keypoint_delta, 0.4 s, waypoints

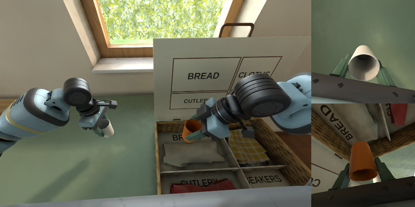R 123 330 193, -45 88 13, -27 1 -96, 56. L -234 414 251, 4 100 0, -6 0 -100, 56. Base. Head -3 46. Camera 534, 0 72 70, 100 0 0

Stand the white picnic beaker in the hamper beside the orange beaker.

R500500500498499495501499504 L511430462483500505519501488 E501499
